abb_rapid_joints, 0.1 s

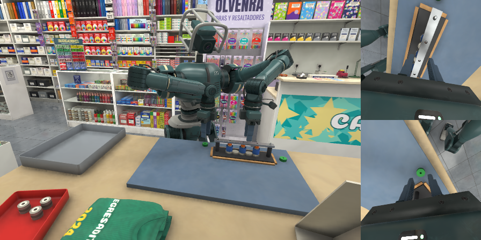R joints 105 33 -104 128 -85 78 -123, 320 -89 83, 1 0 -100, -58 81 -1, 36. L joints 115 14 -117 89 -64 72 128, 467 33 117, 0 0 -100, 89 -45 0, 36. Torso joints 365. Base. Camera 1043 -482 454, -88 32 -35, 34 94 1
T_ROB_R: MoveAbsJ [104.6,33.2,-104.3,128.1,-84.6,77.8,-122.7], vmax, fine, tool0;
T_ROB_R: g_MoveTo 35.6;
T_ROB_L: MoveAbsJ [115.2,13.8,-117.2,89.1,-63.7,71.7,128.0], vmax, fine, tool0;
T_ROB_L: g_MoveTo 35.6;
Set_torso [365.0];
Set_base [0.0,0.0,0.0];

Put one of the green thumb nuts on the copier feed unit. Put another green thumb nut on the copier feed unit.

T_ROB_L: MoveAbsJ [115.8,17.6,-119.9,87.4,-63.0,71.8,135.2], vmax, fine, tool0;
Set_base [0.0,0.1,0.0];
